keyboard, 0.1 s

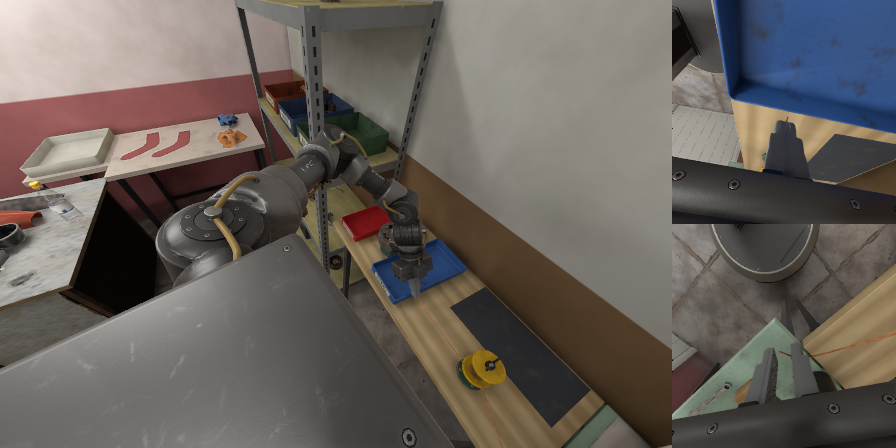R 315 613 -119, 0 100 1, 7 -1 100, 17. L 247 653 319, 22 87 -45, 91 -2 41, 0. Base. Camera 1532, 0 73 68, 100 0 0

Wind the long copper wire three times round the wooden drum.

R> a2 w1 e12 z7
